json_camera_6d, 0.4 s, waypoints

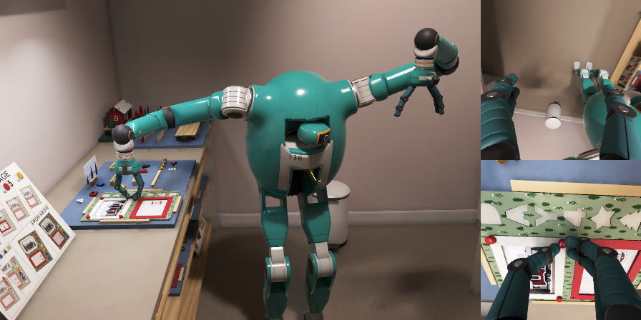R -404 131 1674, 3 94 35, 100 -5 5, 8, tips 0 -9 144, 12 14 146, -12 17 147. L 601 -165 1531, 3 93 35, -99 8 -11, 126, tips 0 75 145, 12 -74 147, -12 -74 147. Base. Camera 745, -3 -93 -35
{"right": {"position": [-0.404, 0.131, 1.674], "rotation": [-0.062, -0.346, 0.936, 0.998, -0.051, 0.047], "gripper": 0.008, "thumb": [0.000, -0.009, 0.144], "index": [0.012, 0.014, 0.146], "middle": [-0.012, 0.017, 0.147]}, "left": {"position": [0.601, -0.165, 1.531], "rotation": [0.134, 0.347, -0.928, -0.990, 0.080, -0.113], "gripper": 0.126, "thumb": [0.000, 0.075, 0.145], "index": [0.012, -0.074, 0.147], "middle": [-0.012, -0.074, 0.147]}, "base": [0.000, 0.000, 0.000]}

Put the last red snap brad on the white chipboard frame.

{"right": {"position": [-0.404, 0.131, 1.674], "rotation": [-0.062, -0.346, 0.936, 0.998, -0.051, 0.047], "gripper": 0.008, "thumb": [0.000, -0.011, 0.144], "index": [0.012, 0.014, 0.146], "middle": [-0.012, 0.018, 0.147]}, "left": {"position": [0.601, -0.165, 1.531], "rotation": [0.134, 0.348, -0.928, -0.990, 0.080, -0.113], "gripper": 0.126, "thumb": [0.000, 0.075, 0.145], "index": [0.012, -0.074, 0.147], "middle": [-0.012, -0.074, 0.147]}, "base": [0.000, 0.000, 0.000]}
